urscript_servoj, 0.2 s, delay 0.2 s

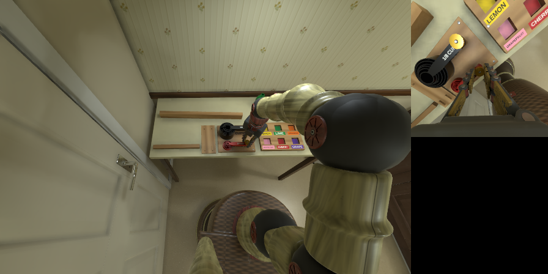R joints -2 -15 61 97 -1 37 -142, 444 14 77, -1 -1 -100, -57 -82 1, 23. Torso joints 253. Camera 40 197 865, 46 4 -89, 10 -100 0
servoj([-0.0394, -0.2608, 1.0724, 1.6923, -0.0130, 0.6428, -2.4835])
rq_move(211)
set_torso([0.253])

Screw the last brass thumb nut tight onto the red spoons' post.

servoj([-0.0385, -0.2556, 1.0664, 1.6928, -0.0084, 0.6467, -2.1584])
rq_move(220)
